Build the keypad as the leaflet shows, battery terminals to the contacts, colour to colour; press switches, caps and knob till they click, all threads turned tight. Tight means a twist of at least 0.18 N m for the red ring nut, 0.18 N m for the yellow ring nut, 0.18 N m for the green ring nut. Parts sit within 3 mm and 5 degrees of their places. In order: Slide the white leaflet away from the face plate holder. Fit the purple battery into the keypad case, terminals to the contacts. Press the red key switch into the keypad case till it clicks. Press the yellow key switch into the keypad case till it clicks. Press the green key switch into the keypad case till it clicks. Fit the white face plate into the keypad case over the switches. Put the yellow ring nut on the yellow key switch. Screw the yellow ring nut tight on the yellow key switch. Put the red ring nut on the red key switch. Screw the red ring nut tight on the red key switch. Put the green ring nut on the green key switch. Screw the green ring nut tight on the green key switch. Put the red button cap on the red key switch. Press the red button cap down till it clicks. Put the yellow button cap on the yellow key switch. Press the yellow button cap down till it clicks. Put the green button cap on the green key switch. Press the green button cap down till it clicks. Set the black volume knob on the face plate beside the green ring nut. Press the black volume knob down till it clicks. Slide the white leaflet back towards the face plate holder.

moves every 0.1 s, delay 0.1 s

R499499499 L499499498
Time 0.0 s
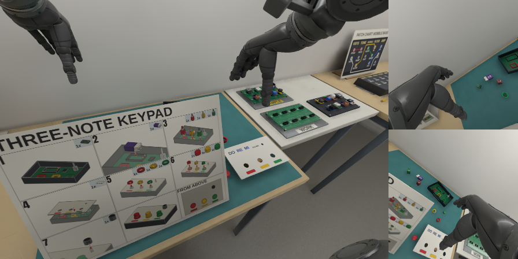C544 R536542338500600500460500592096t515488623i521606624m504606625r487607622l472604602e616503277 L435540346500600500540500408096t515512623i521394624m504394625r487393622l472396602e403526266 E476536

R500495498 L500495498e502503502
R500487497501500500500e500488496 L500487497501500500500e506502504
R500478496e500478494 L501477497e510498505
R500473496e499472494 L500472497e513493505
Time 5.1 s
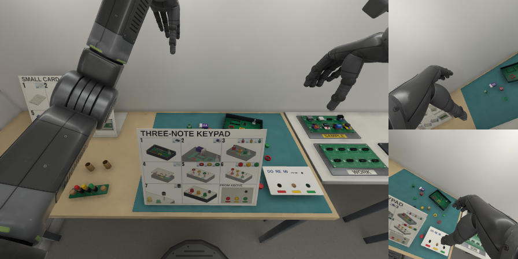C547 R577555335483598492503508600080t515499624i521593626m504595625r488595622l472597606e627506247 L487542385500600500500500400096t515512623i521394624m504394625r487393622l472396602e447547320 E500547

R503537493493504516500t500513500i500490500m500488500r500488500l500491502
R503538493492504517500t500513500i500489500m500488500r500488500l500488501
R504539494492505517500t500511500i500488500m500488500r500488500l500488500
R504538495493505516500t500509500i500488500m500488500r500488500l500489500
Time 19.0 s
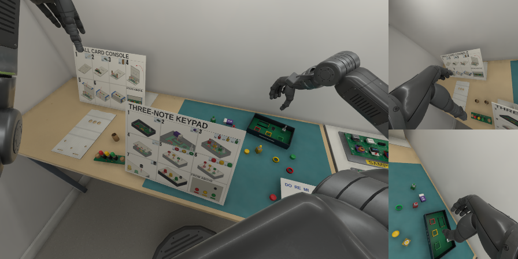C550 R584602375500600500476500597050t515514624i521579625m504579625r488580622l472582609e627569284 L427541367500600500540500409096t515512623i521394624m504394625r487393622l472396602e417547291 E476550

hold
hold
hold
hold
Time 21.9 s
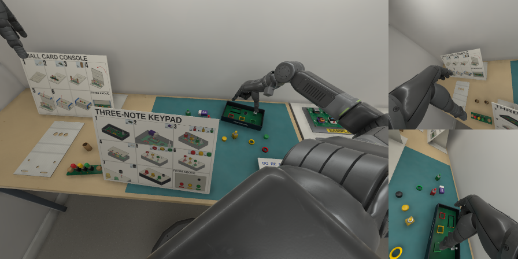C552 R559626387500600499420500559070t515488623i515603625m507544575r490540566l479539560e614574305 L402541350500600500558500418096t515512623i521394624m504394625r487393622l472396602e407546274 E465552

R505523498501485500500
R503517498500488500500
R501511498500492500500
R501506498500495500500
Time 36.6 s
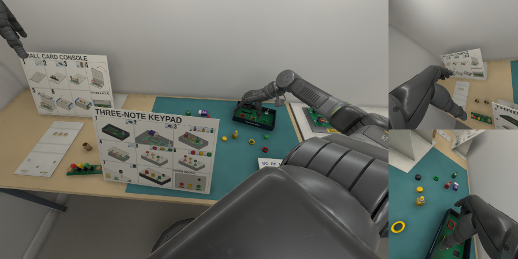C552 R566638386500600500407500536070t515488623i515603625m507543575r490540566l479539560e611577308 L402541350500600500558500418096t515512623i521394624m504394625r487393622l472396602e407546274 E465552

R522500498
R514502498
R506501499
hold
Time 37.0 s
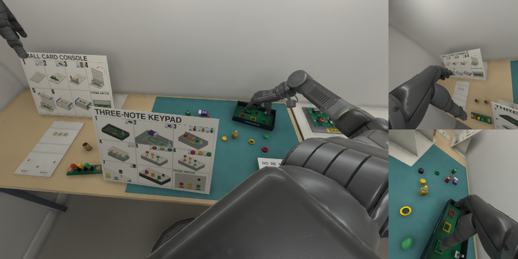C552 R576639386500600500407499536070t515488623i515603625m507543575r490540566l479539560e612578305 L402541350500600500558500418096t515512623i521394624m504394625r487393622l472396602e407546274 E465552

hold
hold
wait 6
R499504499
R498511500
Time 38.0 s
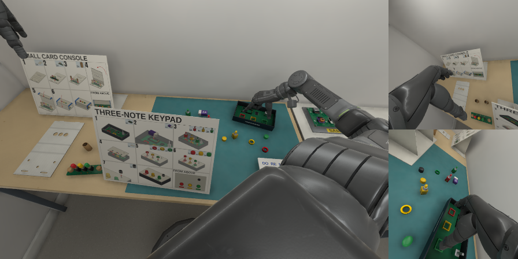C552 R576639386500600500407500536070t515488623i515603625m507543575r490540566l479539560e612578305 L402541350500600500558500418096t515512623i521394624m504394625r487393622l472396602e407546274 E465552

R499516499
R499518499
R499516499e496505502
R499511499
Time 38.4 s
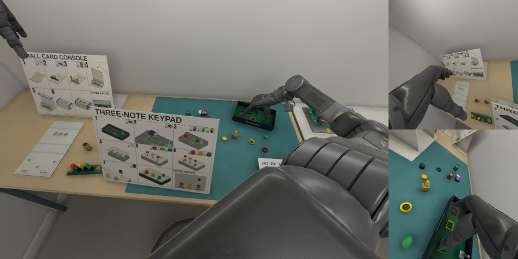C552 R576645386500600500407500536070t515488623i515603625m507543575r490540566l479539560e610581306 L402541350500600500558500418096t515512623i521394624m504394625r487393622l472396602e407546274 E465552

R500506498
R499503497
R499500496
R499499494500499500500
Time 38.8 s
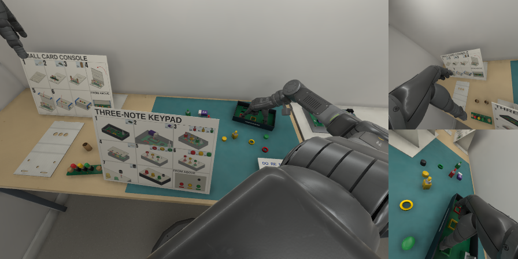C552 R576649386500600500407500536070t515488623i515603625m507543575r490540566l479539560e610582306 L402541350500600500558500418096t515512623i521394624m504394625r487393622l472396602e407546274 E465552

R500498492500496500500
R501499490500493500500
R503499489500492500500
R503499488500491500500i502503499
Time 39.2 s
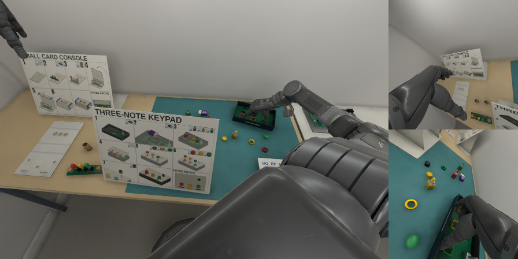C552 R576649384500600501405500532071t515488623i514603624m507543575r490540566l479539560e610582305 L402541350500600500558500418096t515512623i521394624m504394625r487393622l472396602e407546274 E465552

R503499488500491500500
R503499488499491500500i503503499
R504499488499491500500
R504499489500491500500i504503499
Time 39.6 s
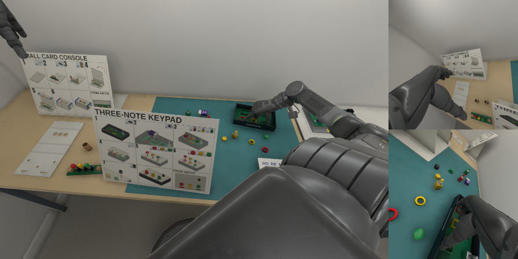C552 R577649380500600500402500521071t515488623i513604624m507543575r490540566l479539560e611582304 L402541350500600500558500418096t515512623i521394624m504394625r487393622l472396602e407546274 E465552

R502499491
Ri504503499
R500499499
R501497502499499499500
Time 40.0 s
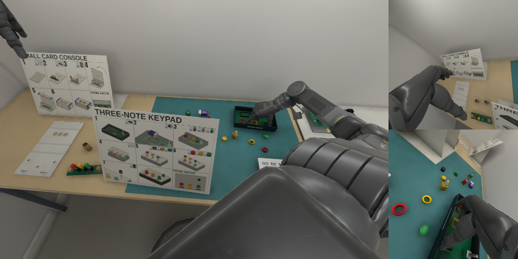C552 R578649378500600501401500514071t515488623i515604624m507543575r490540566l479539560e611582304 L402541350500600500558500418096t515512623i521394624m504394625r487393622l472396602e407546274 E465552

R500491502i502504499
R500484501500499500500
R500478499i498502499
R500477498i498499500
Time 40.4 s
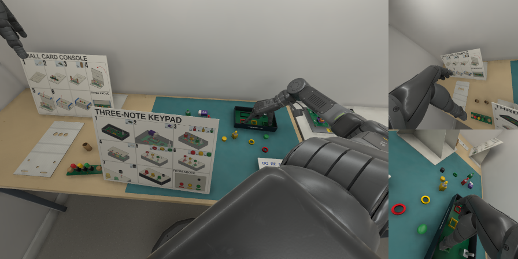C552 R578646379500600500401500513073t515488623i518607624m507543575r490540566l479539560e611580306 L402541350500600500558500418096t515512623i521394624m504394625r487393622l472396602e407546274 E465552

R499480498
R499486499
R500492499e502494501
hold
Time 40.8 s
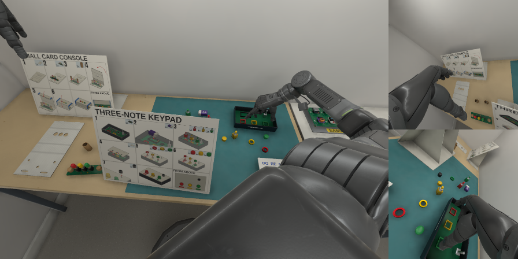C552 R578639379500600500401500512072t515488623i516606624m507543575r490540566l479539560e613577305 L402541350500600500558500418096t515512623i521394624m504394625r487393622l472396602e407546274 E465552

hold
hold
hold
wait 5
R490499502t500507502i499492502
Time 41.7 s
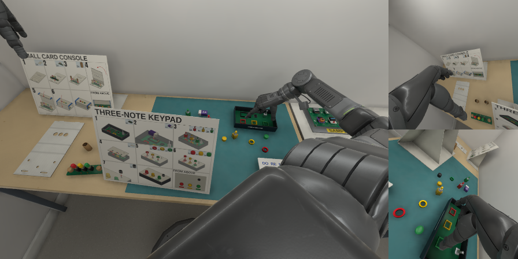C552 R578638379500600500401500512072t515488623i516606624m507543575r490540566l479539560e613576305 L402541350500600500558500418096t515512623i521394624m504394625r487393622l472396602e407546274 E465552

R479499506t500512502i499486502
R465498512t500515501i500484501
R454498516t500511500
R449499518t500507500
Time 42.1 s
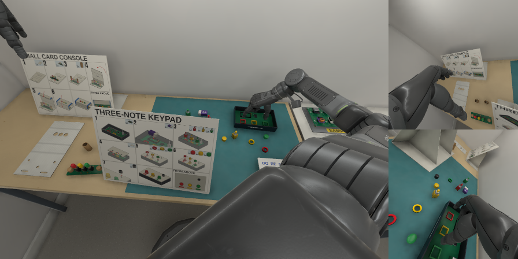C552 R570638382500600500401500512054t515499625i515592626m507543575r490540566l479539560e611576309 L402541350500600500558500418096t515512623i521394624m504394625r487393622l472396602e407546274 E465552

R449499517t500503500i500499500
R449499517t500504500i500495500m500500499r500500499l500501499
R450499517t500501499i499500500r500500499
R448499517i500501500r500499500
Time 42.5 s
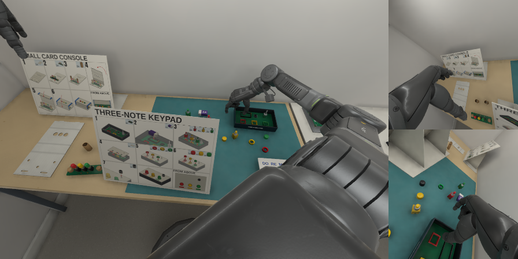C552 R550639390501600499401501512044t515506625i515587625m507544575r490540566l479539560e602580319 L402541350500600500558500418096t515512623i521394624m504394625r487393622l472396602e407546274 E465552

R448499518t500499500i500502500r500500501
R449499517
R451501516
R460506513
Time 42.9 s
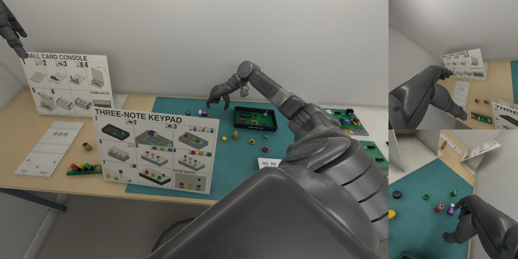C552 R528639397500600499401500512044t515506624i515587625m507544574r490540566l479539559e585588329 L402541350500600500558500418096t515512623i521394624m504394625r487393622l472396602e407546274 E465552

R471510509501500500500
R483512505
R492510502
R497506500
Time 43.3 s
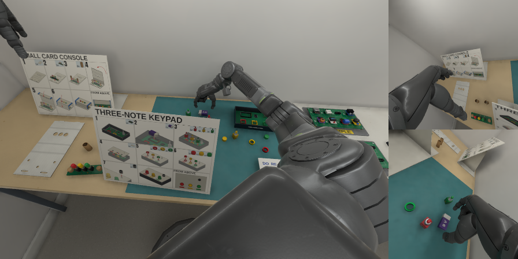C552 R515643402500600500401500512044t515506625i515587625m507544574r490540567l479539559e573591334 L402541350500600500558500418096t515512623i521394624m504394625r487393622l472396602e408546274 E465552

R499501499
hold
hold
R501504498500499500500t500504500i500494500
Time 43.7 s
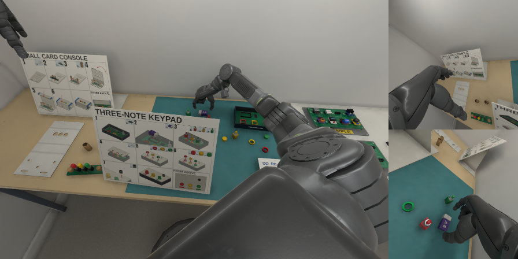C552 R514645402500600500401500512044t515506625i515587625m507544574r490540567l479539559e572592334 L402541350500600500558500418096t515512623i521394624m504394625r487393622l472396602e408546274 E465552

R501511497
R501514497t500504500i500495500
R500513498t500504500i500495500
R500509499i500495500
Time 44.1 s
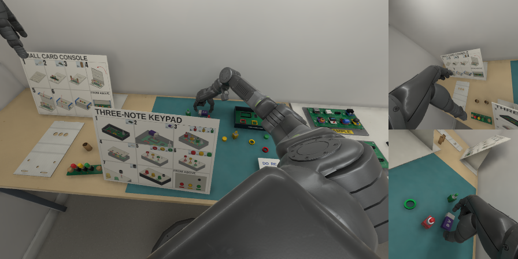C552 R514650402500600500401500511037t515510625i515581625m507544574r490540567l479539559e571593333 L402541350500600500558500418096t515512623i521394624m504394625r487393622l472396602e408546274 E465552

R500505498t500503500i500495500
R500501498t500503500i500495500
Rt500504500i500499500
Rt500504500i500501500
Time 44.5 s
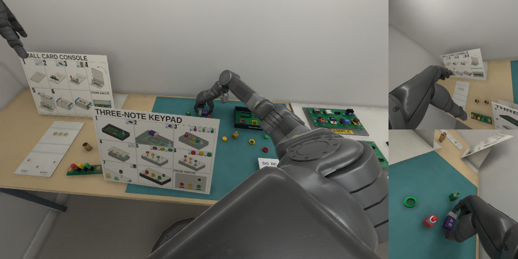C552 R514653402500600500401500511031t515514625i515576625m507544574r490540567l479539559e570594333 L402541350500600500558500418096t515512623i521394624m504394625r487393622l472396602e408546274 E465552

Rt500504500
Rt500502500i500497500r500500499
Rt500505499i500492499m500500498r500500498l500500499
Rt501506499m500500497r500500497l501500497
Rt500508499i501492499m500500497r500500497
R500498499m500500497r500500497l501500498
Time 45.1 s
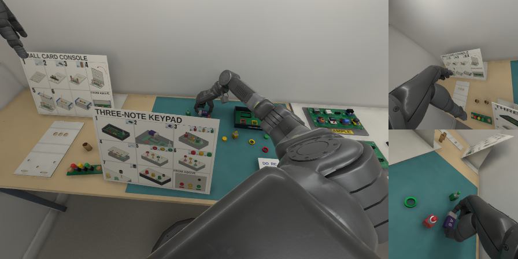C552 R514653402500600500401500511027t515517624i515575625m507544572r490540564l479540557e570594333 L402541350500600500558500418096t515512623i521394624m504394625r487393622l472396602e408546274 E465552

R500496499m500500497r500500497l500500498
R500493499m500500497r500500497l500500498
R500490499501503500500m500500497r500500497l500500498
R501489499500506500500
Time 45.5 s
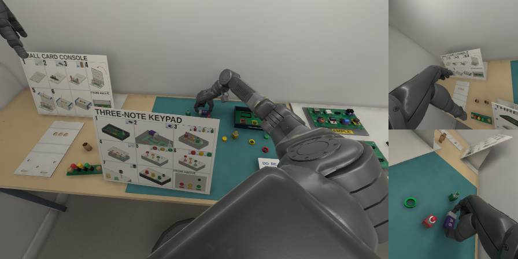C552 R514651402500600500401500511027t515517624i515575625m507544568r490540561l479540555e570594333 L402541350500600500558500418096t515512623i521394624m504394625r487393622l472396602e408546274 E465552

R503488498500512500500t501507499m500500497r500501498l500501498
R505487498500517500500
R508489497500519500500
R510490498500519500500m500501499r500501499l500501499
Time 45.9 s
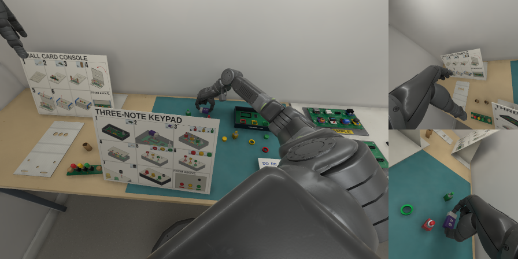C552 R516647402500600500404500527027t515518624i515575625m507544565r490541559l478540553e576593330 L402541350500600500558500418096t515512623i521394624m504394625r487393622l472396602e408546274 E465552

R511492498500519500500
R511493498501519500500e520494492
R512494498501519500500
R513495498500520500500
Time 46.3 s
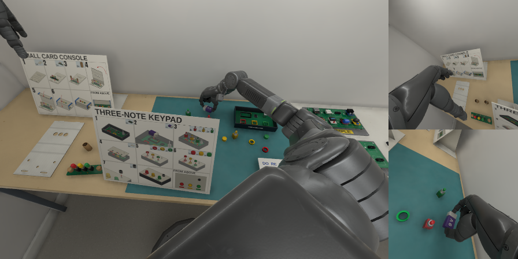C552 R520644402500600500415500552027t515518624i515575625m507545564r490541558l478541552e584592327 L402541350500600500558500418096t515512623i521394624m504394625r487393622l472396602e407546274 E465552

R513496498500520501500
R512496498500519500500
R512496498500520500500
R513497498500520500500
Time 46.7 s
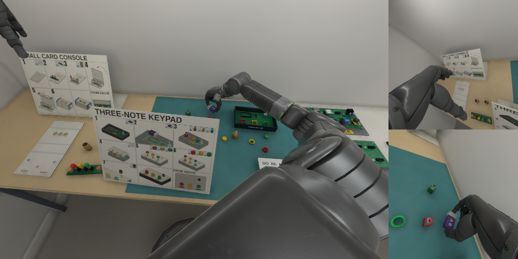C552 R526643401500600500436500577027t515518624i515575625m507545564r490541558l478541552e591590323 L402540350500600500558500418096t515512623i521394624m504394625r487393622l472396602e407546274 E465552

R513497498500519500500
R513497498500519500500
R512497498500520500500
R512498497500520500500
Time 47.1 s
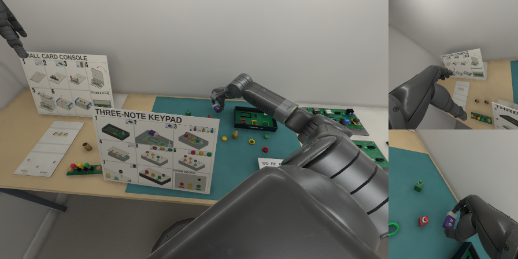C552 R531642401500600500456500590027t515518624i515575625m507545564r490541558l478541552e594590320 L402541350500600500558500418096t515512623i521394624m504394625r487393622l472396602e407546274 E465552

R512497498500519500500
R513498498500519500500
R513497498500519500500
R513497497500520500500
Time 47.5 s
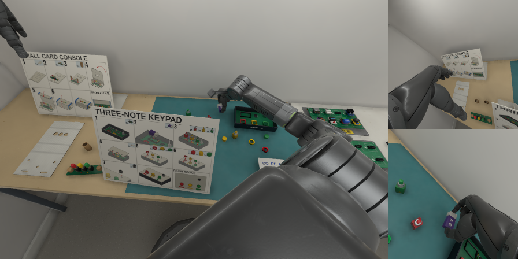C552 R537642401500600500487500599027t515518624i515575625m507545564r490541558l478541552e594593318 L402541350500600500558500418096t515512623i521394624m504394625r487393622l472396602e407546274 E465552

R512497498500519499500
R512497498500519499500
R512497498500519500500
R513497498500520500500
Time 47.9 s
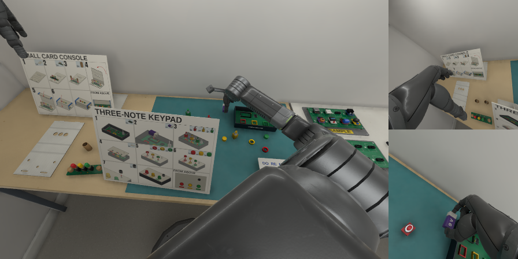C552 R543641400500600500516500599027t515518624i515575625m507545564r490541558l478541552e592596316 L402541350500600500558500418096t515512623i521394624m504394625r487393622l472396602e407546274 E465552

R513497498500520500500
R513497498500519499500
R513497498500519499500
R512497498500519500500
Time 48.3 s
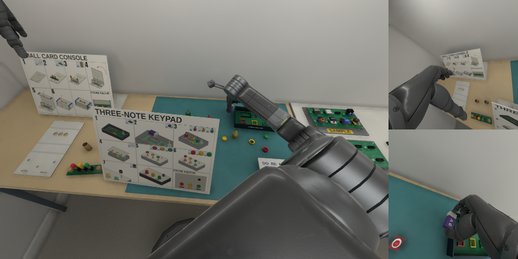C552 R548641400500600500540500592027t515518624i515575625m507545564r490541558l478541552e589599316 L402541350500600500558500418096t515512623i521394624m504394625r487393622l472396602e407546274 E465552

R513497498500519500500
R513497498500519500500
R512497498500519499500
R512497498500519499500
